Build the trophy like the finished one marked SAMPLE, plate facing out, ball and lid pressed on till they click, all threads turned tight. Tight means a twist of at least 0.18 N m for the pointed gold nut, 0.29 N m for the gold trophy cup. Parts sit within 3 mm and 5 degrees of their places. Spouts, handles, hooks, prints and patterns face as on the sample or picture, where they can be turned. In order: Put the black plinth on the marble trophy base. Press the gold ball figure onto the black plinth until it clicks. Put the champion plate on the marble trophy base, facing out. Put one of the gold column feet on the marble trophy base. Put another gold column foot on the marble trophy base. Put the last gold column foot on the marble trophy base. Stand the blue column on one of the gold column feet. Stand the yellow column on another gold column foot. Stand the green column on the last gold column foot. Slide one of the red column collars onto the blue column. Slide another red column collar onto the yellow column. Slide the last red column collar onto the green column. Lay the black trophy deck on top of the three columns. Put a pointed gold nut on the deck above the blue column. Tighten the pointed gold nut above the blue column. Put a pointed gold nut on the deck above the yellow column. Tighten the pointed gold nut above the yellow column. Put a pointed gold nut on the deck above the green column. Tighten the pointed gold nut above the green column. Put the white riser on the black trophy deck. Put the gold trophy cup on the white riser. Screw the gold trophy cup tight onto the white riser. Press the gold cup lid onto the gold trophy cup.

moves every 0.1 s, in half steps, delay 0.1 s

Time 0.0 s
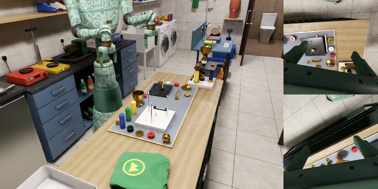C528 R440619586500600500566500575110e382569631 L516604645500600500566500575110e472560701

hold
L501496498
L511484491495502496500e513496500
L526462475489504491500e530492505
L542438460485506484500e553484506
L550416451481510482500e572474508
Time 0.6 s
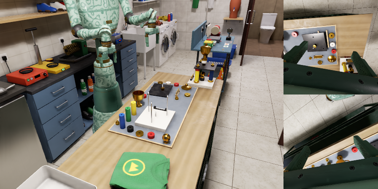C528 R440619586500600500566500575110e382569631 L521597640506600493568501574110e478558702

L551400446480514480500e586464513
L544390451480516480500e598452520
R499498502 L534388460481518482500e607438528
R499498502 L522396480486520486500e611424539
L515412507494518492500e609410548
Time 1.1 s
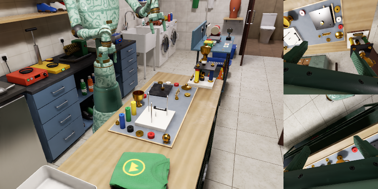C528 R440619586500600500566500575110e382569631 L531571629521595476577499564110e498548705

L511434536504512498500e600402559
L508456565512506505500e589394568
L509474592518496513500e574394576
L510486611521488518500e558396580
L506492623523480522500e541406582
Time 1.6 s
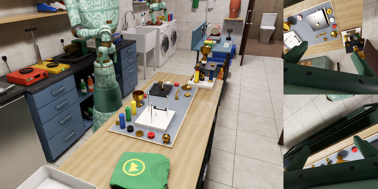C528 R440619586500600500566500575110e382569631 L534558643518597483580496560110e522522722

L500496626523474525500e527414583
L494498618521470525500e515430575
L490496604517472523500e506444568
L487496583513476522500e500460552
L489496559510480516500e499470536
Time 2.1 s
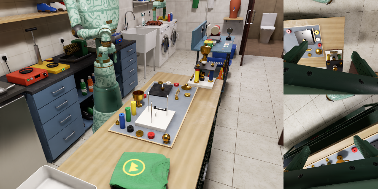C528 R440619586500600500566500575110e382569631 L533558673499600502565499576110e529502743

L490498536507486511500e499482520
hold
hold
hold
hold
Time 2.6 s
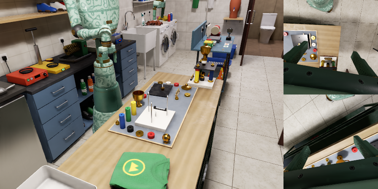C528 R440619586500600500566500575110e382569631 L532557680492600506558500581110e528498749

hold
B501499499
B502498498
B504495497
B507493496
B509491494
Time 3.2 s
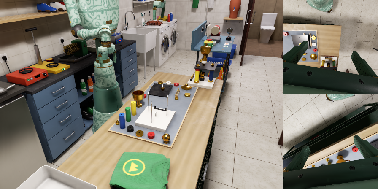C528 R439618585500600499566500575110e382569629 L532557678492600506559500581110e529498745

B511489492
L500500500 B512487491
B514485490
B516483488
B518481487
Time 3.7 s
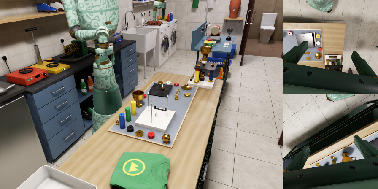C528 R436619576500600499568500573110e380569622 L532557666492600506561500579110e530498735

B520479486
B521478485
B522476484
B524475482
B525473481
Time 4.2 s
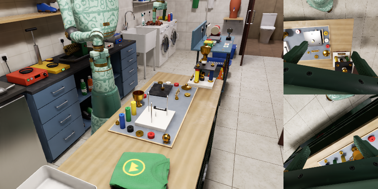C528 R431619559500600500572500569110e377569608 L531558644493600506565500576110e533498713

B526472481
B527471481
B529470479
B529469479
B530468478
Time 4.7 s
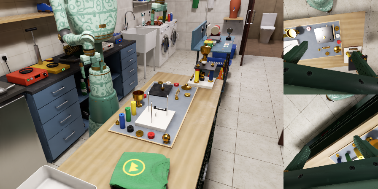C528 R420619534500600499577500563110e370569586 L526557611493600507571500570110e534498676

B530467478
B531467478
B531467477
B531467477
B531467477
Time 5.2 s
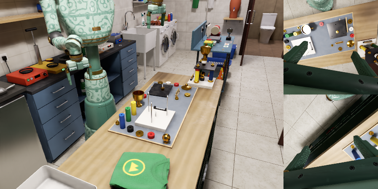C528 R408619512500600500582500557110e363569569 L520557581494600507576500565110e533498649

B531467478
B531467478
B531467478
B530467478
B529468478
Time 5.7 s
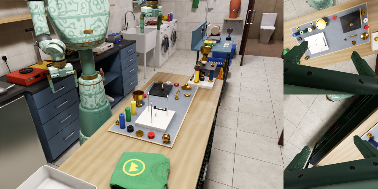C528 R394619489500600500586500550110e354569549 L511557548494600508581500558110e530498614

B529469479
B528470479
B527471480
B525473481
B525474482
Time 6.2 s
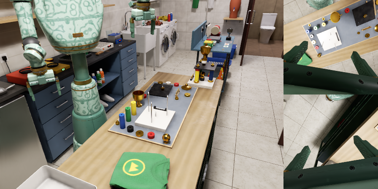C528 R377619466500600500590500543110e341569529 L498557515495600508586500551110e522498577

B523476483
B522477484
B520478486
B519480487
B517482488
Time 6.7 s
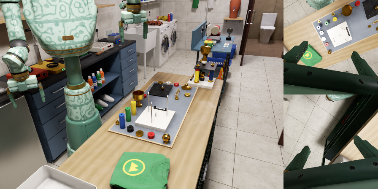C528 R365619452500600500593500538110e333569518 L489557495496600509589500546110e517498558

B515484489
B513486490
B512488491
B510490493
B508492495
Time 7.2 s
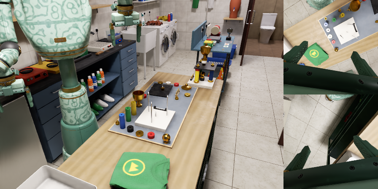C528 R355619442500600500594500534110e326569509 L481557479496600509591500542110e511498540

B506494496
B504496497
hold
hold
hold
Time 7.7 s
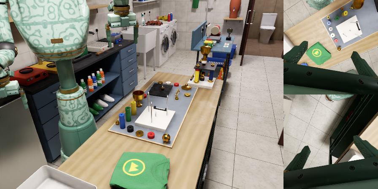C528 R352619440500600500594500533110e325569507 L479557475496600509591500541110e510498537

hold
R500506500e500506500 L500506500e500506500
R498514499e500516500 L498514499e500514500
R497522500e500524500 L499522502e500522500
R500530500e500530500 L499528502e500528500
